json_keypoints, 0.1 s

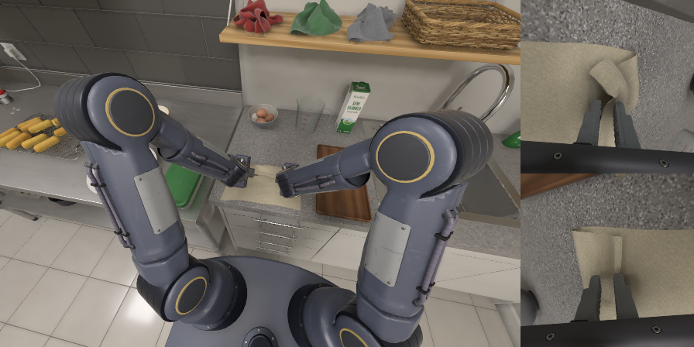R 479 -8 30, 62 1 -79, -79 -1 -62, 14. L 481 159 30, 61 0 -79, 79 0 61, 14. Base. Head 11 54. Camera 45 15 636, 58 12 -81, 20 -98 0
{"right": {"points": [404.6, -9.4, 123.8, 492.4, -8.3, 40.3, 465.4, -8.5, 19.0]}, "left": {"points": [407.3, 159.0, 125.0, 494.6, 159.4, 40.9, 467.5, 159.3, 19.8]}, "base": [0.0, 0.0, 0.000], "head": [0.199, 0.937]}

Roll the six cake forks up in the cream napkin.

{"right": {"points": [403.5, -8.4, 124.9, 490.5, -7.4, 40.5, 463.3, -7.7, 19.4]}, "left": {"points": [405.4, 158.8, 125.2, 492.7, 159.2, 41.1, 465.5, 159.1, 20.0]}, "base": [0.0, 0.2, 0.000]}
